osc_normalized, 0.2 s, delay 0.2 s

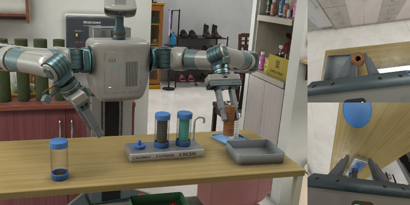R 664 -269 143, -7 48 -87, -99 -15 0, 72. L 748 217 172, 59 -7 -80, -11 -99 0, 38. Camera 1901 -567 607, -89 37 -28, 37 93 4

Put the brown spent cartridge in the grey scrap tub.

[0.075, -0.224, 0.078, -0.219, -0.032, -0.001, -0.12, 0.035, 0.213, -0.027, -0.004, 0.002, 0.013, 0.56]
